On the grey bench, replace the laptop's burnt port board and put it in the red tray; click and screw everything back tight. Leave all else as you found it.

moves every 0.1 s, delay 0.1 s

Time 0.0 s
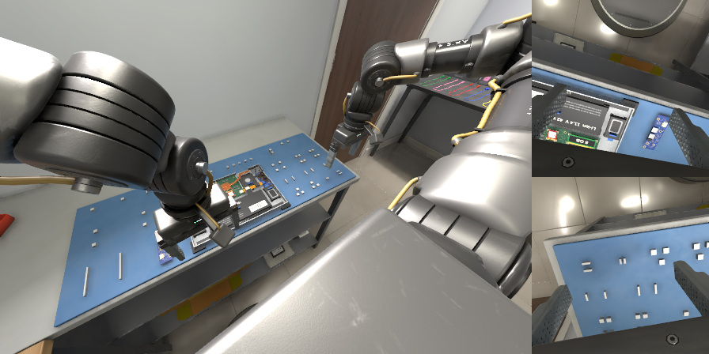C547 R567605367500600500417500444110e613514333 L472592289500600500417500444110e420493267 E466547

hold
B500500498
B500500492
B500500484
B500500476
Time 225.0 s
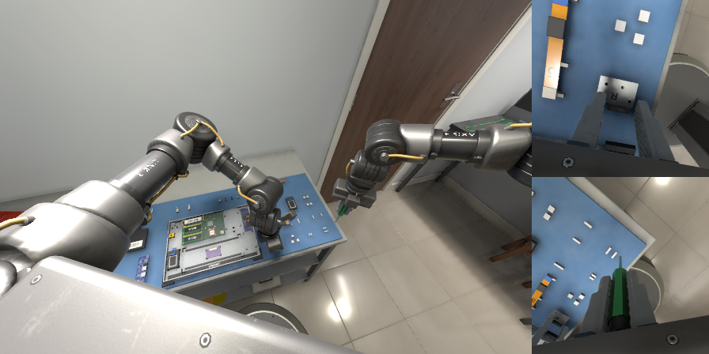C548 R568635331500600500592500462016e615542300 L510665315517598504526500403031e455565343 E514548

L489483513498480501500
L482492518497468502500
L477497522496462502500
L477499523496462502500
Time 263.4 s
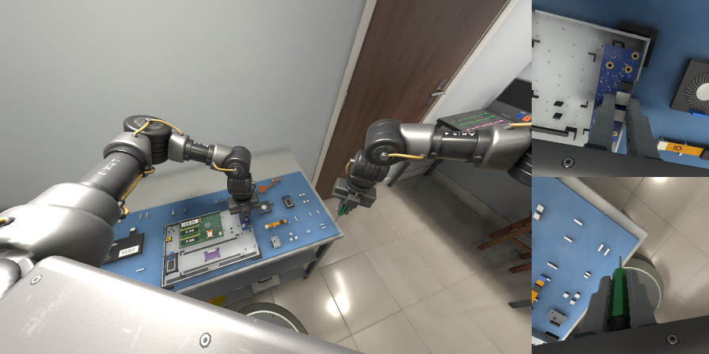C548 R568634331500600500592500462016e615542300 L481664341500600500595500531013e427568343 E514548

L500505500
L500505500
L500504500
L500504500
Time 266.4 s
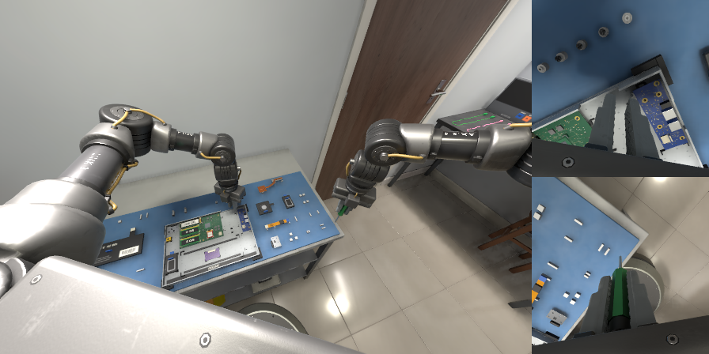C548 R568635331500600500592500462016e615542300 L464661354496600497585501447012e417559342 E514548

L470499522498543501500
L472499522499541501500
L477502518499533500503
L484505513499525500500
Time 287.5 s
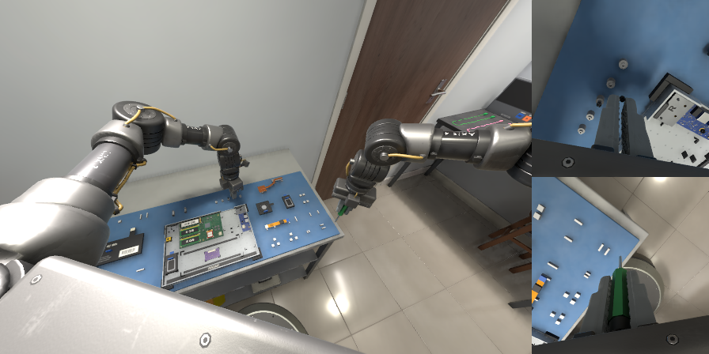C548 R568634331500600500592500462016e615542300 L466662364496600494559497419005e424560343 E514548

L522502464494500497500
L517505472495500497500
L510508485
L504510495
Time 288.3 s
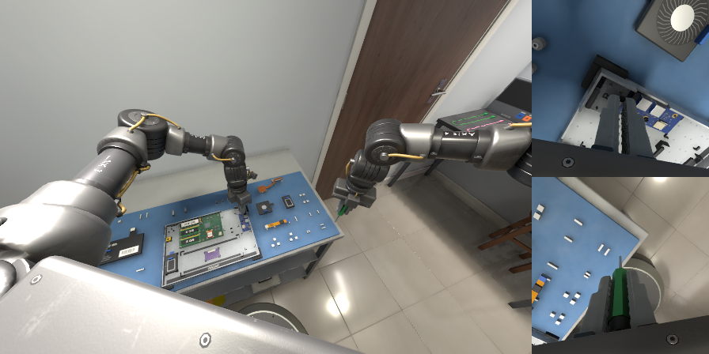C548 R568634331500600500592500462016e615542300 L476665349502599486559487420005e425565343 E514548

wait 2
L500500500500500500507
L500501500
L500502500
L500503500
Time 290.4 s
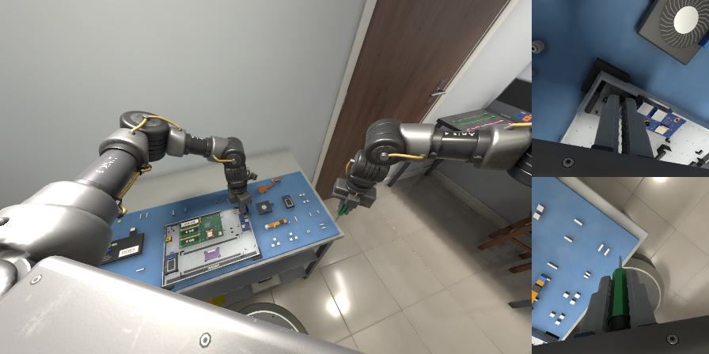C548 R568634331500600500592500462016e615542300 L476666349502599486559487420008e425566343 E514548

hold
hold
L500494500
L498488501
L489486510501499501500
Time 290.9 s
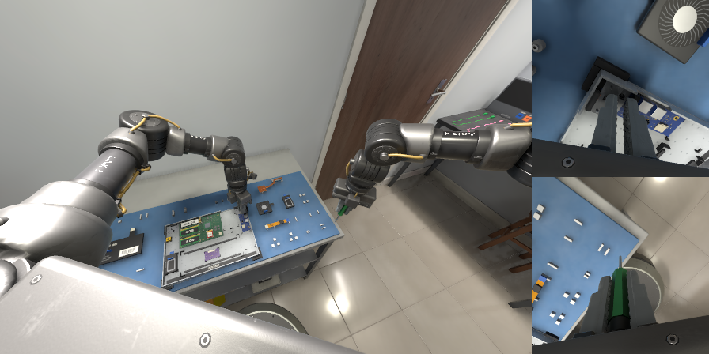C548 R568634331500600500592500462016e615542300 L476665349502599486559487420008e425565343 E514548

L478488520503499503500
L467492530504499505500
L462497534504498506500
L466501532504498506500
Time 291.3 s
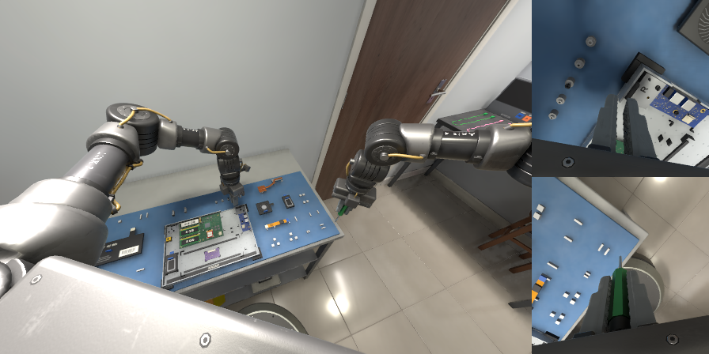C548 R568634331500600500592500462016e615542300 L466661358497599490561494421008e421561343 E514548

L474505523503499505500
L486509513
L495512504501500501500
L499508500501500500500
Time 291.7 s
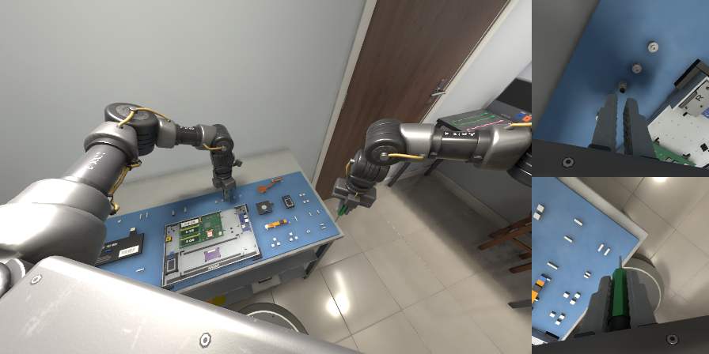C548 R568634331500600500592500462016e615542300 L457664367492599493562499422008e421562342 E514548

L500503500
hold
hold
hold
L500502499
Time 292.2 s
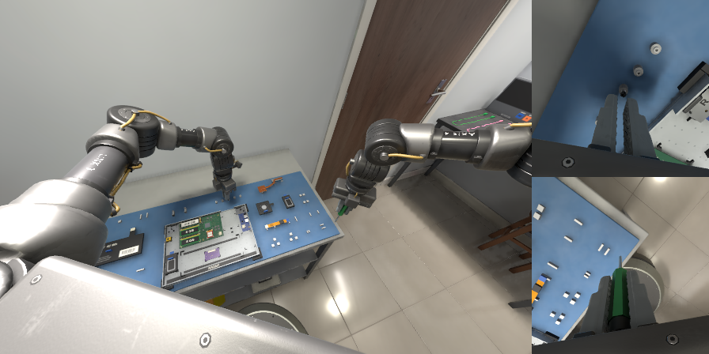C548 R568634331500600500592500462016e615542300 L457665367492599494562500422008e421562342 E514548

L500505499
L500505499
L500504499
L500503499
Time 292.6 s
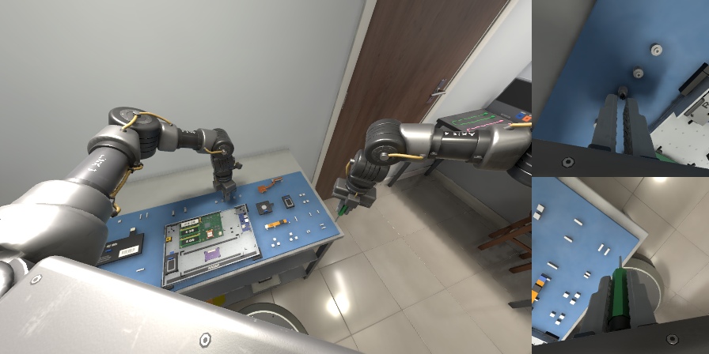C548 R568634331500600500592500462016e615542300 L457666367492599494562500422008e421563342 E514548

L500503499
hold
hold
L500499500500500500497
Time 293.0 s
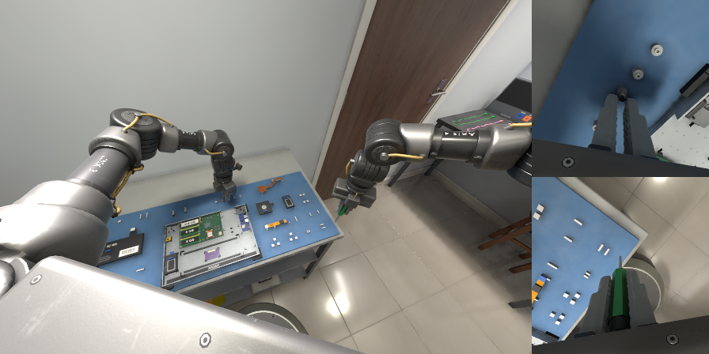C548 R568634331500600500592500462016e615542300 L457667366492599494562500422008e421564342 E514548

hold
hold
L500500500
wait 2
L500498500
L500495500
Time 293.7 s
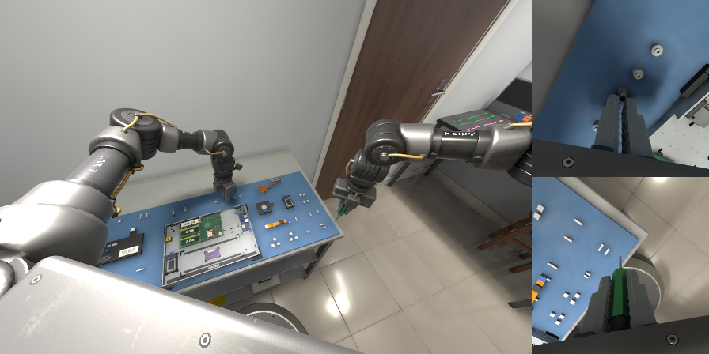C548 R568634331500600500592500462016e615542300 L457667366492599494562500422005e421564342 E514548

L500490500
L501487498
L508487490
L516489480
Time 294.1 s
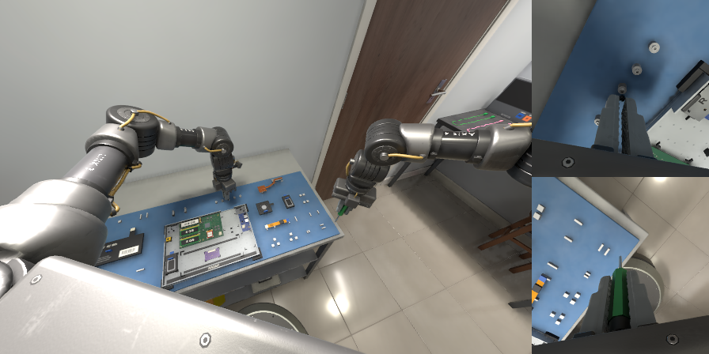C548 R568634331500600500592500462016e615542300 L457664366492599494562500422005e420562342 E514548

L525493469
L530497463e514500503
L527502465
L521504473500501500500
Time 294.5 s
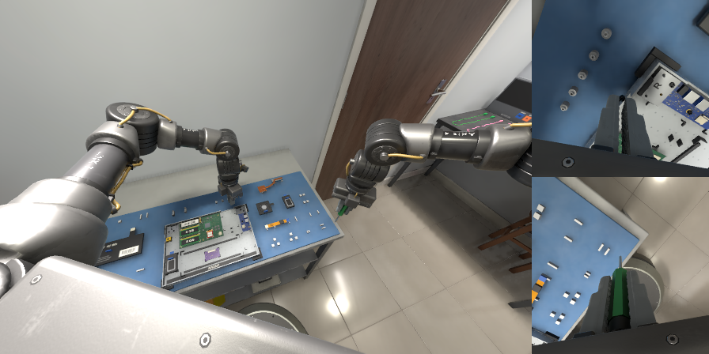C548 R568634331500600500592500462016e615542300 L466661355492599494562500422005e423560343 E514548

L511508485
L504510494
L500508499
hold
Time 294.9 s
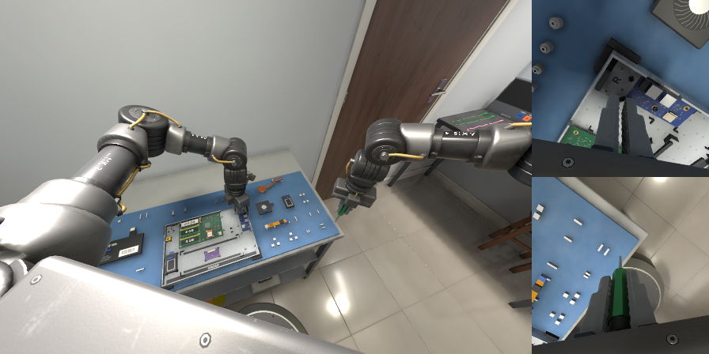C548 R568634331500600500592500462016e615542300 L472663347492599494561500421005e426563343 E514548

hold
hold
hold
hold
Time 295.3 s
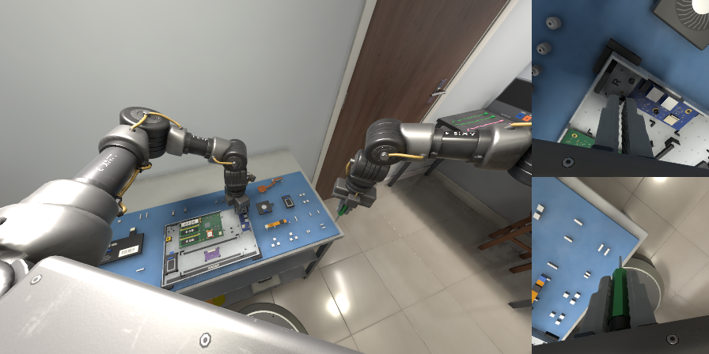C548 R568634331500600500592500462016e615542300 L472664347492599494561500421005e427564343 E514548

L500500500500500500507
L500501500
L501502500
L500503500
L500503500
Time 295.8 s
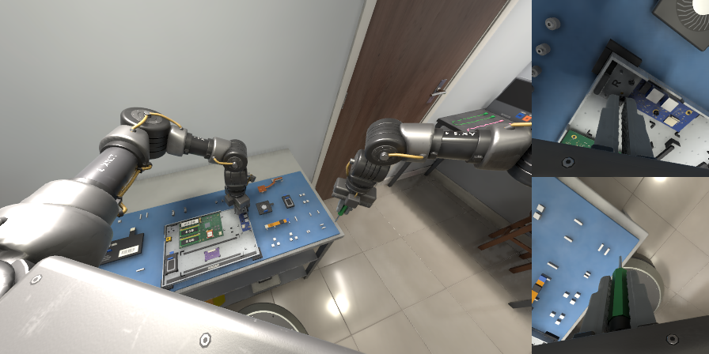C548 R568634331500600500592500462016e615542300 L472665348492599494561500421005e427564343 E514548

L500502500
L500502500
L500502500
hold
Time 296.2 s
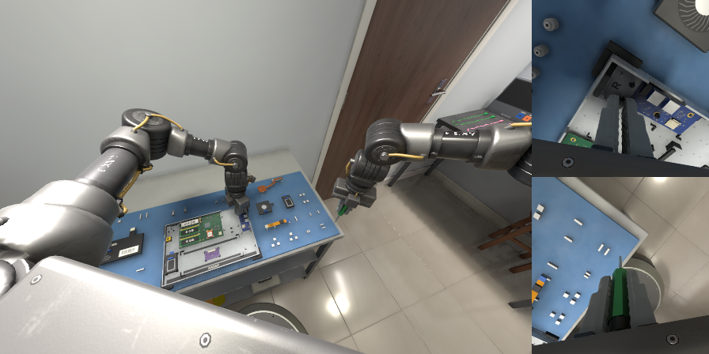C548 R568634331500600500592500462016e615542300 L472666348492599494561500421005e427565343 E514548

hold
hold
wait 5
L500499500500500500510
L501499500500500500504
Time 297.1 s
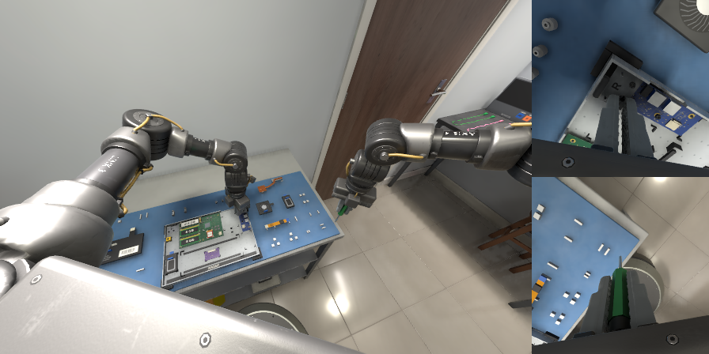C548 R568634331500600500592500462016e615542300 L472666347492599494561500421005e427565343 E514548

hold
L500500500
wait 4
L500496500
L500491500
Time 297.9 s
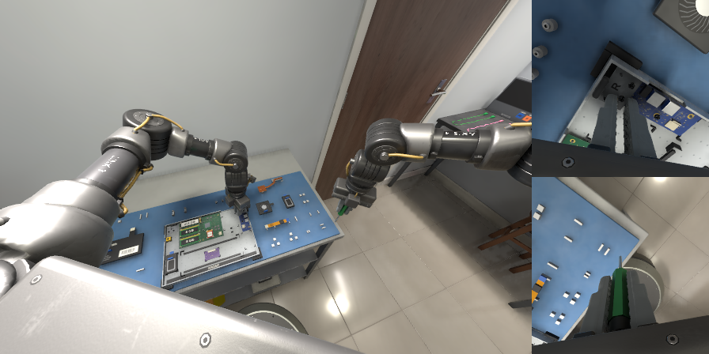C548 R568634331500600500592500462016e615542300 L472666348492599494561500421009e427565343 E514548

L500483500
L500477499
L500474499
L500475500
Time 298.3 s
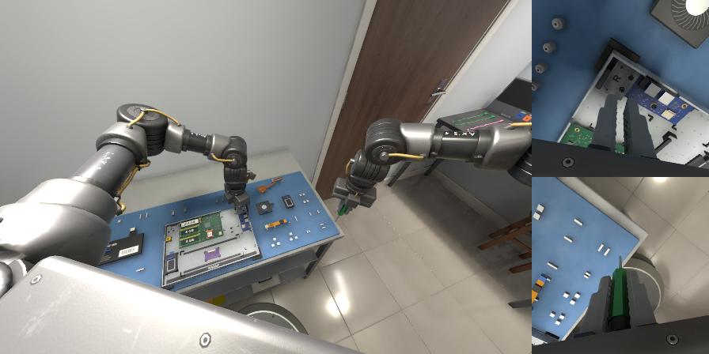C548 R568634331500600500592500462016e615542300 L472658348492599494561500421009e425559343 E514548

L499481500e499484501
L500488500e501487501
L500494500e501491500
hold
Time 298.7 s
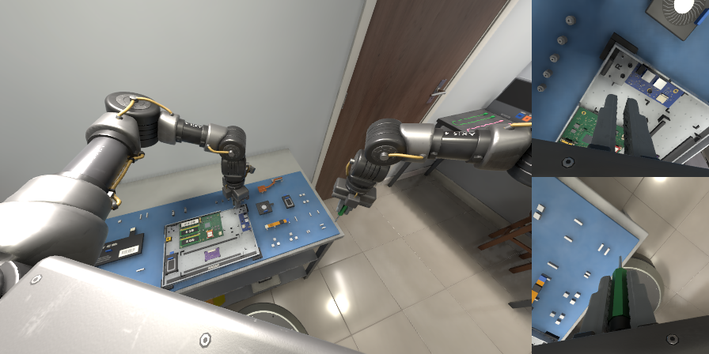C548 R568634331500600500592500462016e615542300 L472652348492599494561500421009e425554344 E514548

hold
hold
B500500503
B500500514
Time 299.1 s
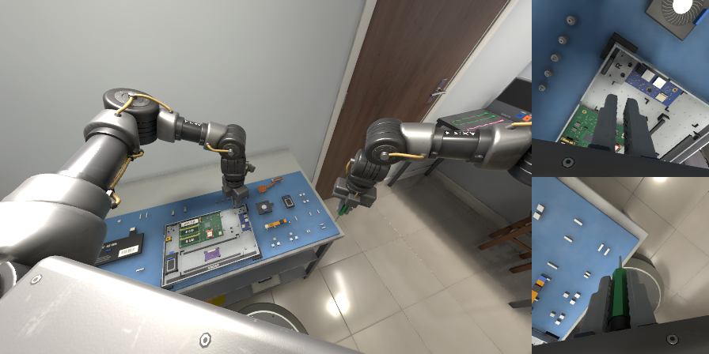C548 R568634331500600500592500462016e615542300 L472651348492599494561500421009e425553344 E514548

B500500529
B500500544
R496499501 L497500500 B500500555
B500500564
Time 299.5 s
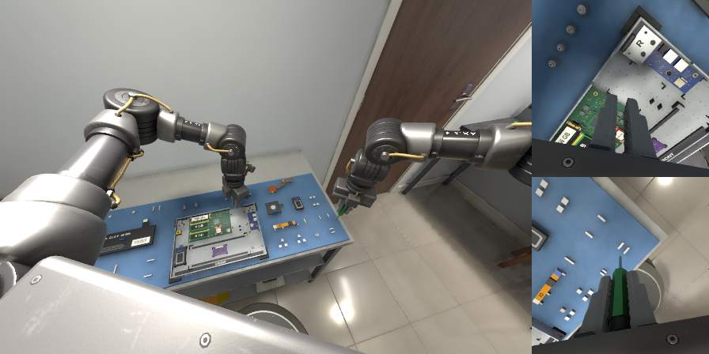C548 R567634331499600500592501462016e616542298 L472651348492599494561500421009e427553345 E514548

B500500570
L499500499 B500500573
B500500572
B500500568
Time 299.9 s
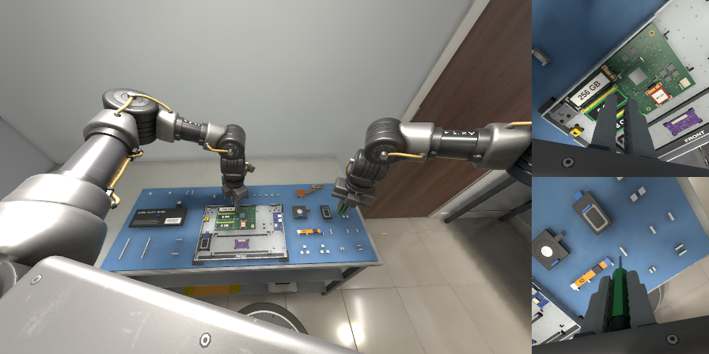C548 R567634331500600500592500462016e616542297 L471651347492599494561500421009e428553345 E514548

B500500561
L501499500 B500500552
B500500539
R502500499 L502499500 B500500525
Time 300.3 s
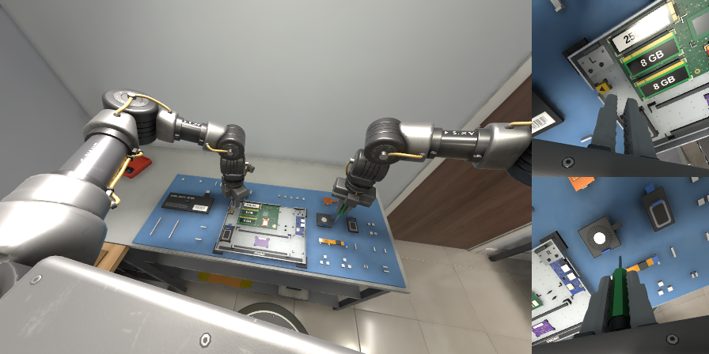C548 R567634331500600500592500462016e616542298 L472651347492599494561500421009e427553345 E514548

hold
R503500499 L503500500
R502500499
hold
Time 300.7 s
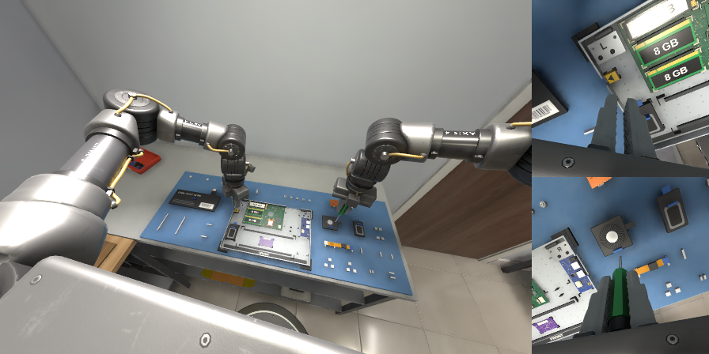C548 R568634331500600500592500462016e615542300 L472651348492599494561500421009e425553344 E514548

hold
hold
R498500501500495500500e497493501
R497501502500487500500e492488503
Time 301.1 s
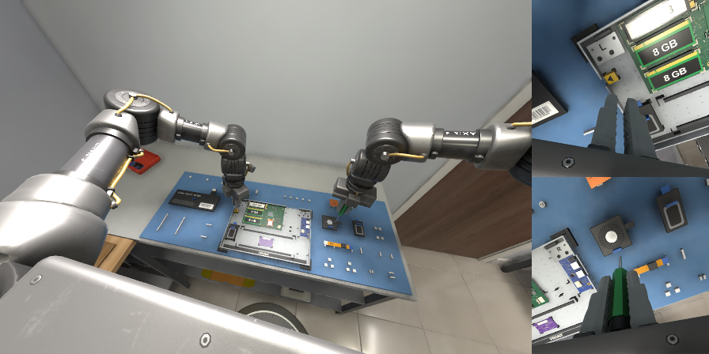C548 R568634331500600500593500462016e615542300 L472651348492599494561500421009e426553344 E514548

R493502504500475500500
R490504505500465500500
R487505507500455500500
R485506509500448500500
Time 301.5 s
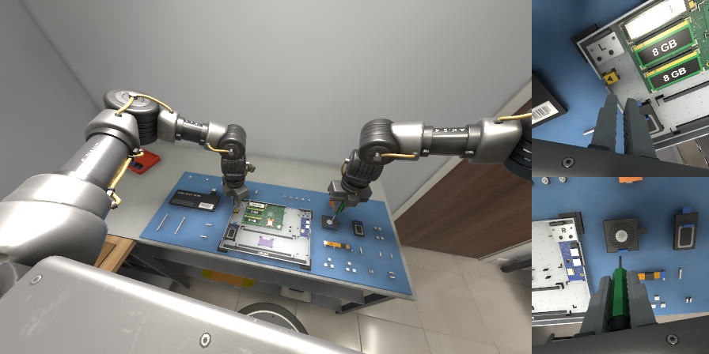C548 R565635333500600500600500502016e610539302 L472651348492599494561500421009e425553344 E514548

R484506509501445500500
R484506509501444500500
R484506509500444500500
R482507509500444500500
